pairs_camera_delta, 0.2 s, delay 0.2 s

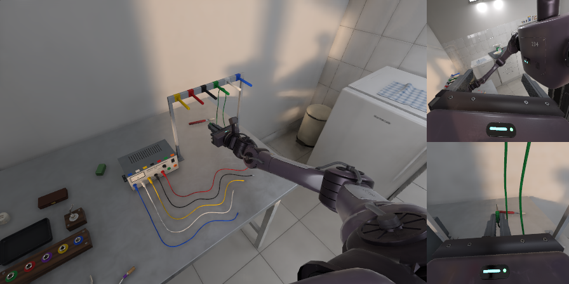R -6 -68 906, -56 -43 71, 82 -39 42, 7. L -281 88 190, 96 -14 25, 24 88 -40, 110. Camera 686, 0 -73 -69

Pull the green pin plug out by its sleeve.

R: rotation rx=+0.1 ry=+0.0 rz=+0.0 grip=+11 | L: position x=+0 y=+0 z=+0
